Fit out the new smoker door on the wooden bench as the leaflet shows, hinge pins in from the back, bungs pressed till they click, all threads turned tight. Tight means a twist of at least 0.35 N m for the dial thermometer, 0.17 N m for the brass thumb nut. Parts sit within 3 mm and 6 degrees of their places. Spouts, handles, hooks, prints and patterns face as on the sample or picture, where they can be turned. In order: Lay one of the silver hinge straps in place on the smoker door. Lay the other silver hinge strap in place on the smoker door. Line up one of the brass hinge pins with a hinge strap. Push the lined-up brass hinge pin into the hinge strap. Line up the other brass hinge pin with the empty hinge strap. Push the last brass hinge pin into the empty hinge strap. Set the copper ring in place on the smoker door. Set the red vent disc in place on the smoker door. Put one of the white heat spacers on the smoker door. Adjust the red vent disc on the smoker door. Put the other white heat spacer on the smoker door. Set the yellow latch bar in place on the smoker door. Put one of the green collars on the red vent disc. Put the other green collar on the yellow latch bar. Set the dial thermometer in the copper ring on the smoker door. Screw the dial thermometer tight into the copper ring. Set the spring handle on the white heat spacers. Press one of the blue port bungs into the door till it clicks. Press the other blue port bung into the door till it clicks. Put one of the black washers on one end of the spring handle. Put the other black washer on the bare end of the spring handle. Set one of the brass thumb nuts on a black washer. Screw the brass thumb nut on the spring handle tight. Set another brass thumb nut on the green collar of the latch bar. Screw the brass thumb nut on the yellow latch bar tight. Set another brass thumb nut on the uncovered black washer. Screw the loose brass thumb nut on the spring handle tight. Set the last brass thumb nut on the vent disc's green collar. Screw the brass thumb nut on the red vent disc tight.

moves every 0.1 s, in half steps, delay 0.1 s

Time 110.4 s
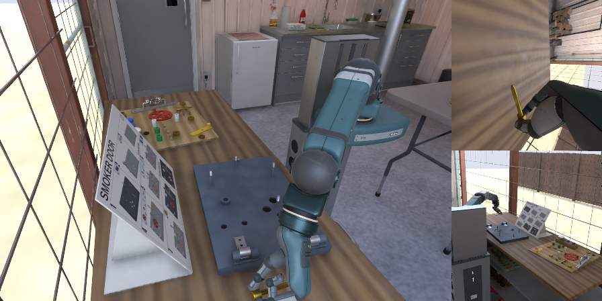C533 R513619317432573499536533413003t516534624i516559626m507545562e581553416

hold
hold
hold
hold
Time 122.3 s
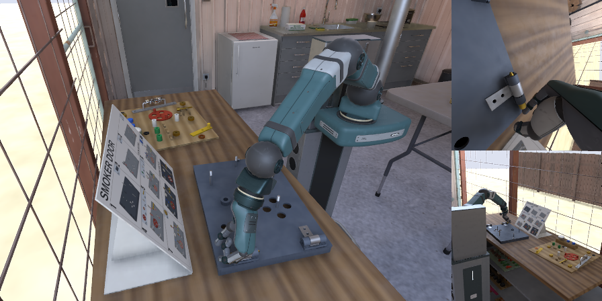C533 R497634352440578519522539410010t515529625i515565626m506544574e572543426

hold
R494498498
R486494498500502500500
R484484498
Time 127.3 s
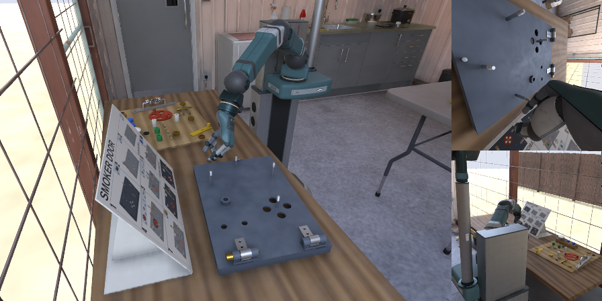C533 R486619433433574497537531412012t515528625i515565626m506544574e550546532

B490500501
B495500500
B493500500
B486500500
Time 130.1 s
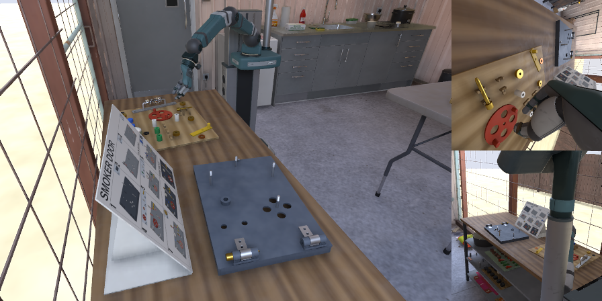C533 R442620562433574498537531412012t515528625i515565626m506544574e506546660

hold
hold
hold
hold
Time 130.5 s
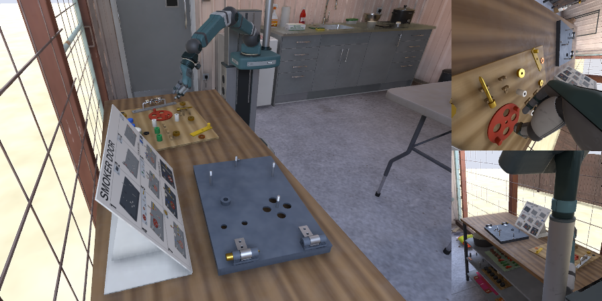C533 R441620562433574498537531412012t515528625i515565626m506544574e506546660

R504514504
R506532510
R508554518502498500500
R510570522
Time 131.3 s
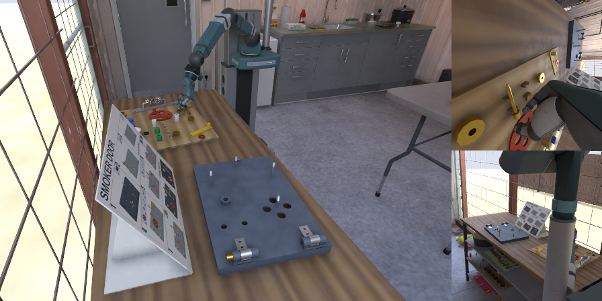C533 R444637567433574498537532413012t515528625i515565626m506544574e506548660

R500508500
Ri500501500
hold
Rt500506500i501495500
hold
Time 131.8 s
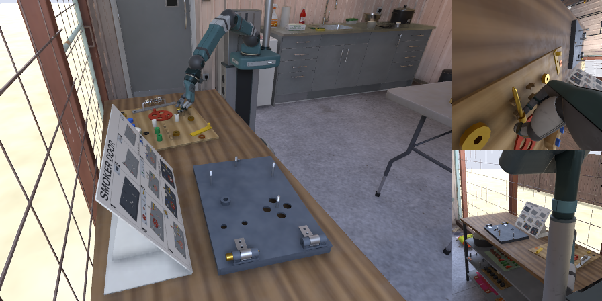C533 R444640567433574498537531413011t515528625i515564625m506544574e505549659

Rt500506500i501495500
R500504502i500497500
Rt501506498i501494498m500500499
Rt501512496i502487496m500500497
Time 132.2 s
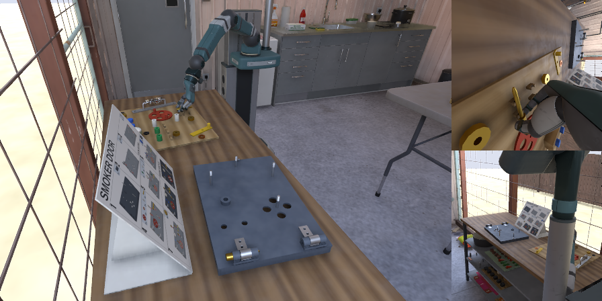C533 R444640567433574498537531413005t515532625i515561626m506544574e505549659

Rt502517494i503483494
Rm500500497
Rt502518494i503484494m500500497
Rm500500497
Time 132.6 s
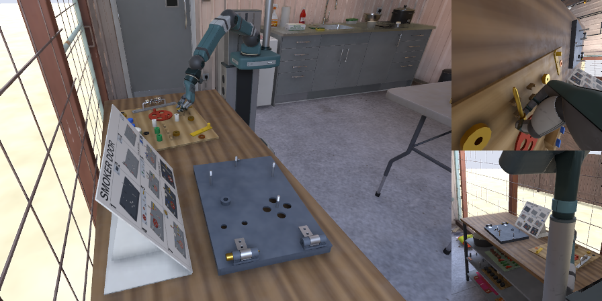C533 R444640567433574498537531413003t515534624i516559625m507544570e505549659

Rm500500497
hold
R500498502t502517494m500500497
R500492502
R500488500t502515495i502486495m500500497
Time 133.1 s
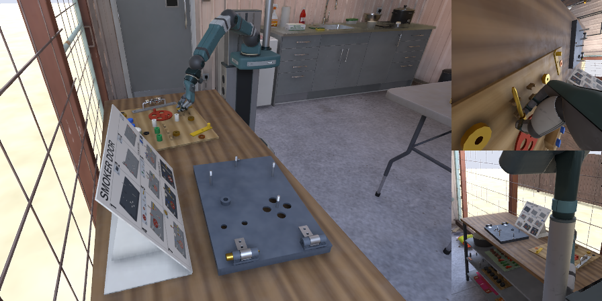C533 R444640567433574498537532413003t515534624i516559625m507544567e505549659

R500486500t501509497i501491497m500500497
R500490500t501507498i501493498
Rm500501498
Rt501510497i501491497
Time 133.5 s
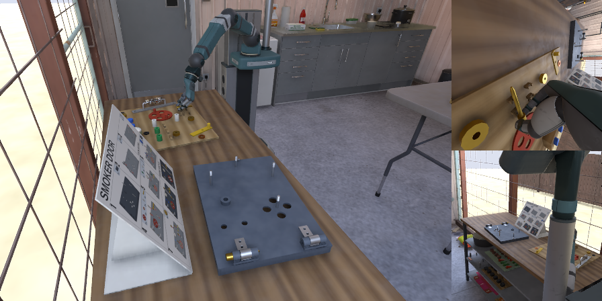C533 R444638567433574498537532413004t516533624i516560626m507544563e506548660

Rt501512496i501489496
R500496500t501514496i502486495
R500484500t501516495i502485495
R502468502t501517494i503483494
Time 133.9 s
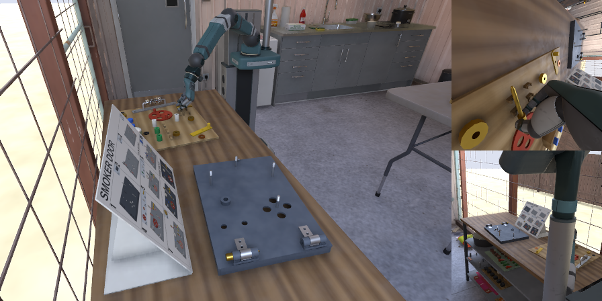C533 R444637567433574498537532413004t516534624i516559625m507545563e506548660

R508446512500500500500
R512428524498502498500
R517438540496510494500
R521458548492518488500
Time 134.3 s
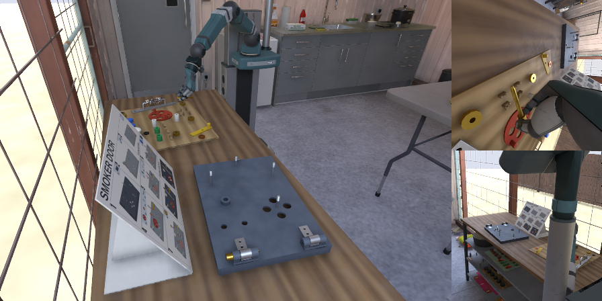C533 R446623572434575499535529411003t516534624i516559625m507545563e509536666

R519478544492520486500
R515492534492518488500
R510500524494514492500
R506500514498508494500
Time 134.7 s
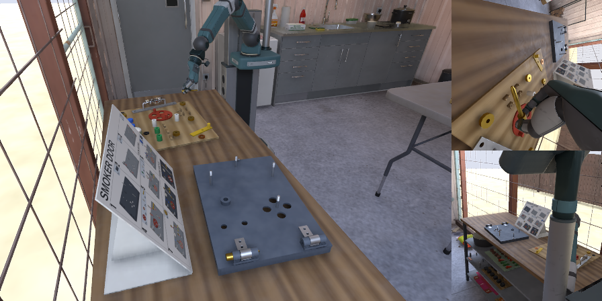C533 R450621579440580502525522406003t516534624i516559625m507545563e511529670

R502500506500504496500
R500500502
R500500500500500500500
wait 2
B505500500
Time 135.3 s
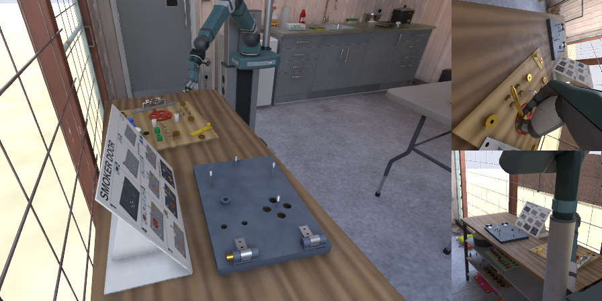C533 R451621581442581504523521405003t516534624i516559625m507545563e511528671

B512500500
B521500500
B530500501
R500500500 B538500501
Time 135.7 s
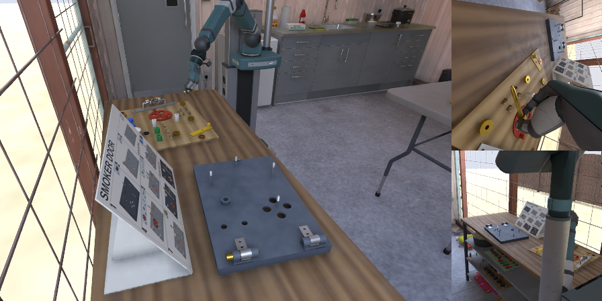C533 R453621575442581503523521405003t516534624i516559625m507545563e514528663

B545500501
B551500501
B557500501
B561500501
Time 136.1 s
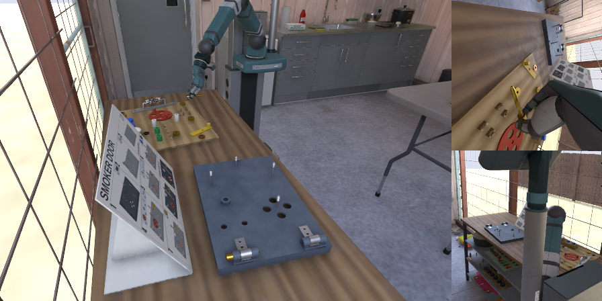C533 R459621558442581503523521405003t516534624i516559625m507545563e519527648

B565500501
B567500501
B568500501
B569500501
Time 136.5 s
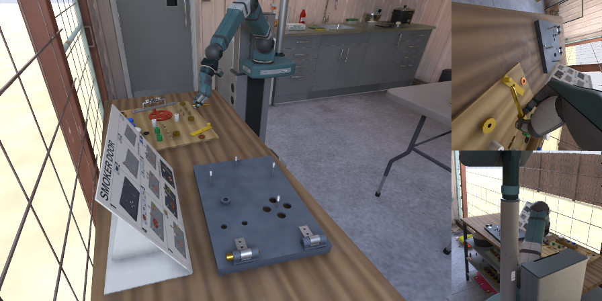C533 R470621527442581503524521405003t516534624i516559625m507545563e531527614

B568500501
B566500501
B562500501
B558500501
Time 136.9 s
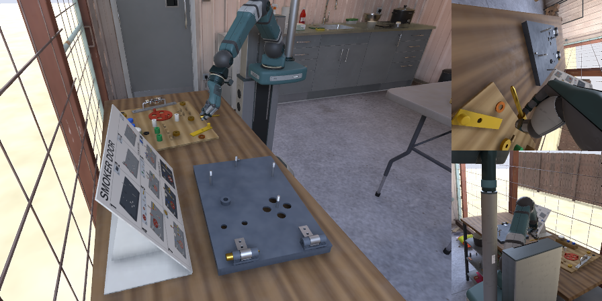C533 R480621498442581503524521405003t516534624i516559625m507545563e541527586

B552500501
B546500501
B539500501
B532500500
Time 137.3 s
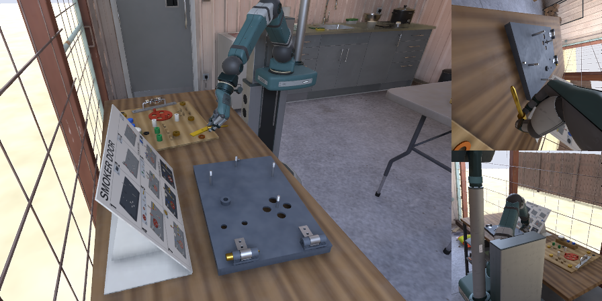C533 R487621477442581503524521405003t516534624i516559625m507545563e548527567

B524500500
B515500500
B506500500
B505500500
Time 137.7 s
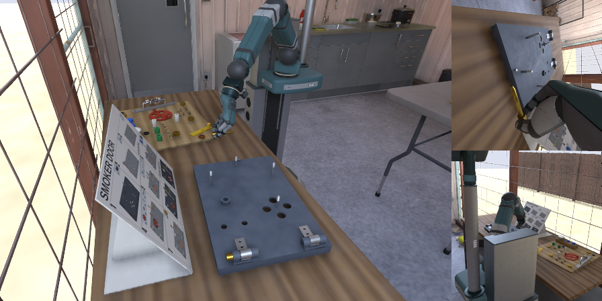C533 R491621468442581503524521405003t516534624i516559625m507545563e550527560

B511500499
B520500499
B528500498
B537500498
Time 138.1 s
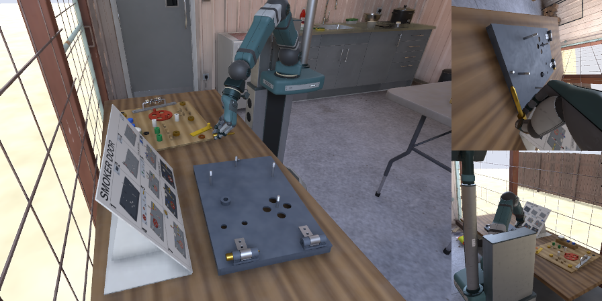C533 R492621463442581503524521405003t516534624i516559625m507545563e553527552

B544500498
B550500497
B556500497
B561500497
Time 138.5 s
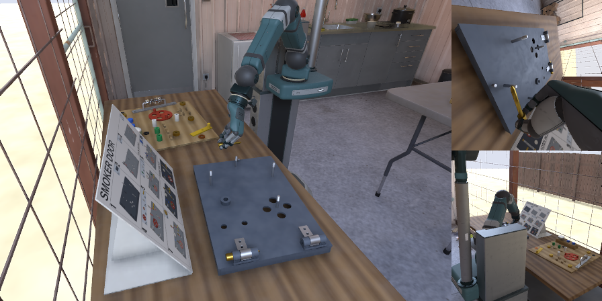C533 R497621447442581503524521405003t516534624i516559625m507545563e557527538

B564500497
B567500496
B568500496
B569500496
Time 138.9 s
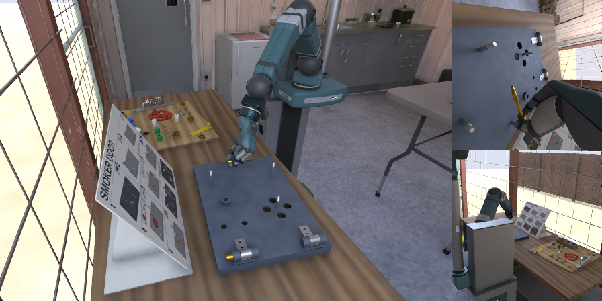C533 R505621421442581504523521405003t516534624i516559625m507545563e566527511

B568500496
B566500496
B563499496
B559499496
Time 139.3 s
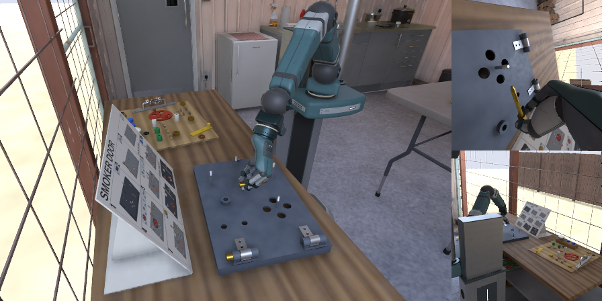C533 R513621390442581505522521405003t516534624i516559625m507545563e576527477

B554500499
B548500500
B541500498
B533500498
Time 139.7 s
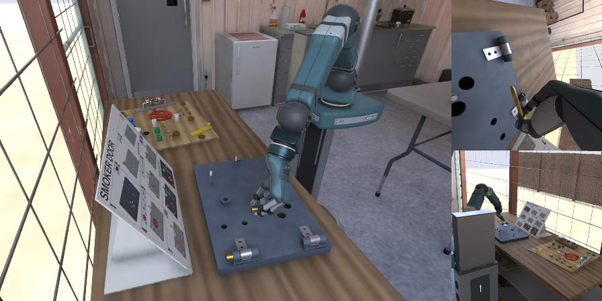C533 R518621371442581505521521404003t516534624i516559625m507545563e581527460

B525500499
B517500499
B509500499
hold
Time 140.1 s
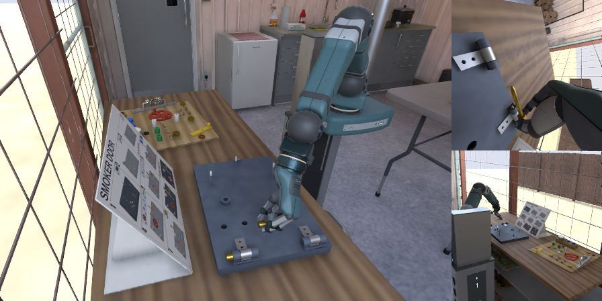C533 R521621360442581505520521404003t516534624i516559625m507545563e584527449

hold
hold
hold
R510514494498498502500
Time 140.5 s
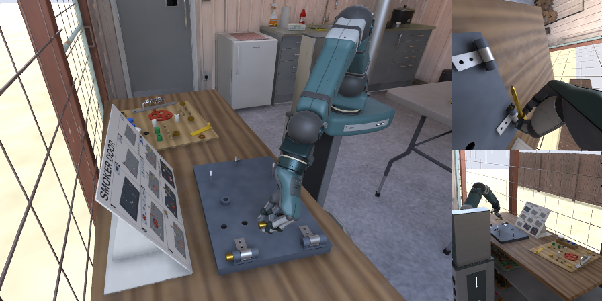C533 R521621360442581505520521404003t516534624i516559625m507545563e584527448

R518530488496496502500t501516495i503482493
R526544482494496504500
R528548480492496504500
R522544488494496502500
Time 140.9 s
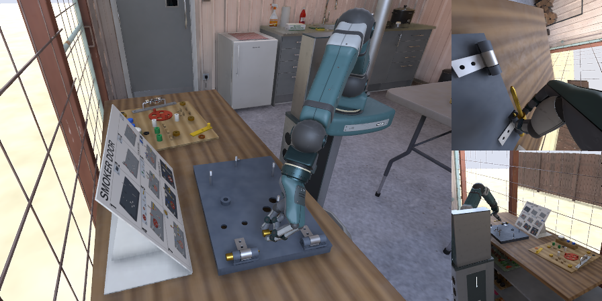C533 R525628357440580501522518404003t515534624i516559625m507545563e585530445

R512534494t500514496i502485495
R506524498t500509498i501490497
R504516500t500507498i501492497
R504506500
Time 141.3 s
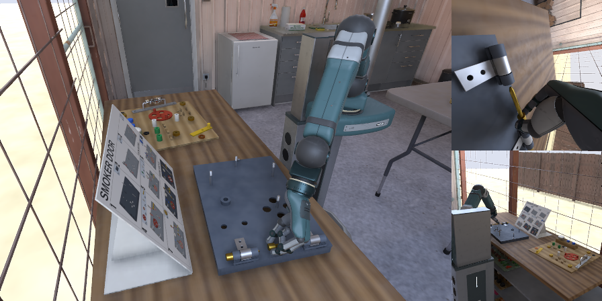C533 R527635355440580499523516404004t515533625i516559625m507545563e584533443

hold
Rt501510497i502491497
R500500500t501512496i502489496
Rt501515495i502487495
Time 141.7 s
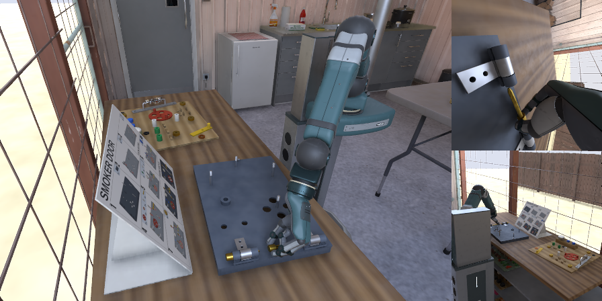C533 R527636355440580499523516404004t515533625i516559625m507545563e584533443

R502500500504500496500t501516495i502485495
R504498498508502492500t502517494i503483494
R504496498510502492500
R506498500510502492500
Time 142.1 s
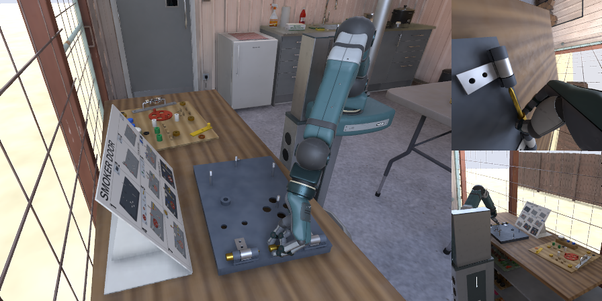C533 R528636355442581502523519405004t515533624i516559625m507545563e584534443

R506498500506502494500
R506498500
R508498502
R510498502
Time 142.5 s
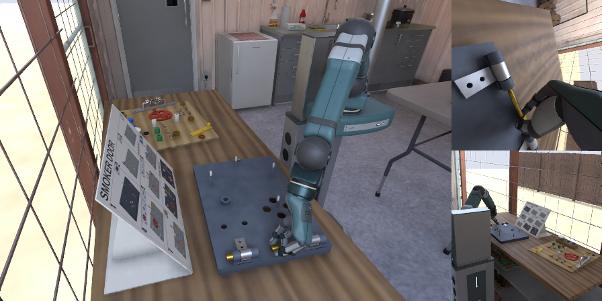C533 R529635356445583506523522405003t515534624i517559625m507545563e584534442

hold
hold
hold
R498500500498500502500
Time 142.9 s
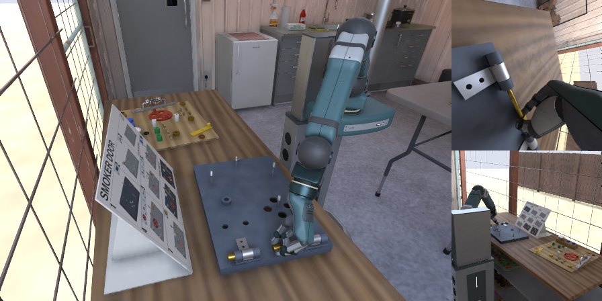C533 R530635356445583506523522405003t514534624i517559625m507545563e585534442

R494500500496498504500
R494500500490498508500
R498502502484498512500
R500502504480498514500
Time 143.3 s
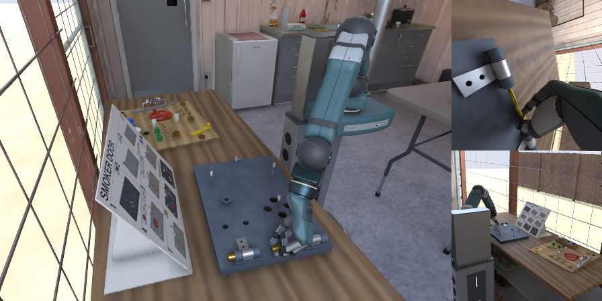C533 R529636355441581501523518404003t515534624i517559625m507545563e585533443

R502500504478498516500
R502500504484498512500
R502500502490498508500t503516495
hold
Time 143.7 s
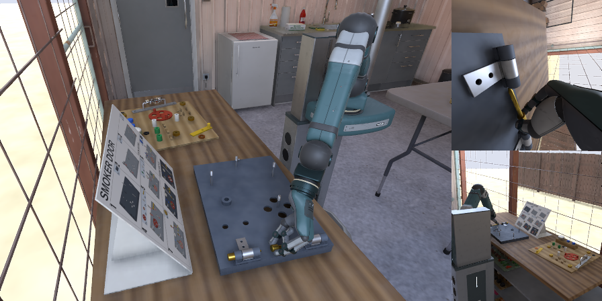C533 R529635356434574489524507403003t515534624i517559625m507545563e585531444

hold
hold
R500494500
R500490500
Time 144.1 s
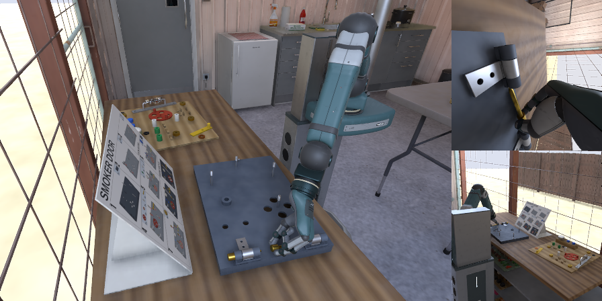C533 R529635356433574488524506403004t516533624i517559625m507545563e586531444

R500490500504502496500
R500494500508502492500
R498500498514502488500
R498506496518504486500
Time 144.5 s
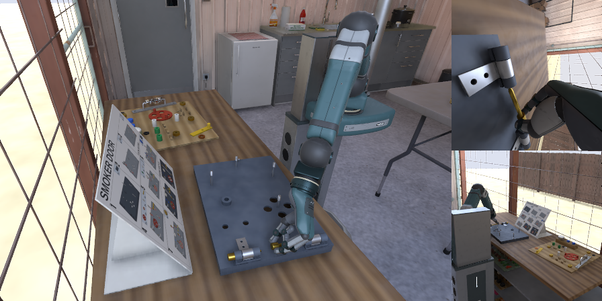C533 R529634356437578494523511403004t516533624i517559625m507545563e586531444

R498506498516504488500
R500504500510502492500
R500500500504502496500
hold
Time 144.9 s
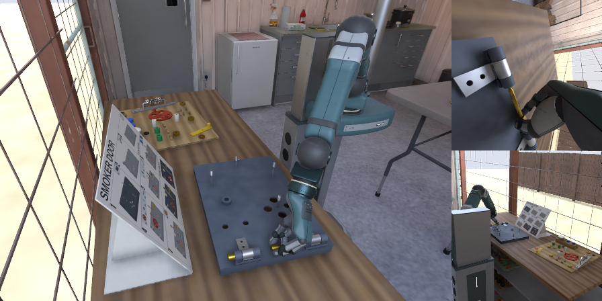C533 R529635356442582501522517404004t516533624i517559625m507545563e585533443

hold
R502500500
hold
hold
R502498500498498502500
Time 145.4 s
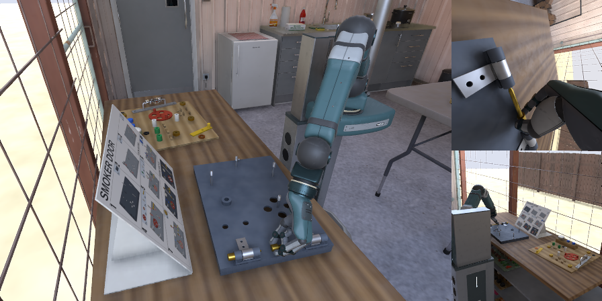C533 R529636356443582502522517404004t516533624i517559625m507545563e585533443

R506498500496498502500
R508498502
R508500502498500500500
R506500502
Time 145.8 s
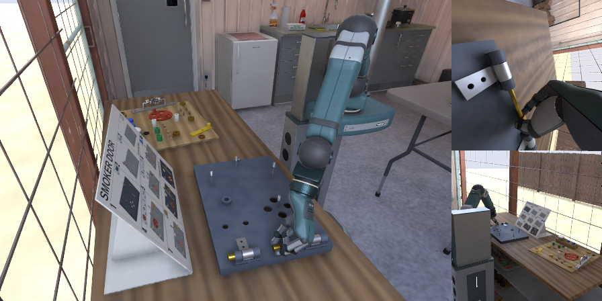C533 R530635356442581500522516404004t516533624i517559625m507545563e585532443

R504500502
R504500502
Rt503517494
hold
